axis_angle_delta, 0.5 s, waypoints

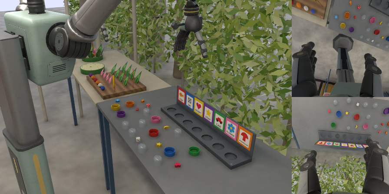R 487 -463 471, 5 -2 -100, 12 99 -2, 126, tips 0 -75 145, 23 74 147, 0 74 147, -23 74 147. L 398 100 459, 0 0 -100, 0 -100 0, 126, tips 0 76 145, 23 -74 147, 0 -74 147, -23 -74 147. Base. Camera -397 -1148 780, 61 67 -43, 73 -68 -2

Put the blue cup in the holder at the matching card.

right position: -7.6 -9.8 -2.5; rotation: 0.17 -0.32 -0.93 13.9
left rotation: 0.29 -0.96 -0.02 0.1
base: 0.0 0.0 0.0
